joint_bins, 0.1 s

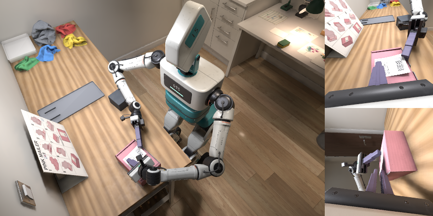R joints 63 51 -103 121 117 23 -138, 451 14 92, 54 83 -10, -18 -1 -98, 12. L joints 57 31 -48 79 -83 74 -54, 551 43 89, 4 -77 -63, -100 -5 -1, 0. Torso joints 298. Base. Camera 688 494 1157, -39 -44 -81, -73 69 -3

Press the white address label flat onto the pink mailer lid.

128 136 129 134 123 126 132 24 129 129 128 129 128 129 129 0 128 128 128 128
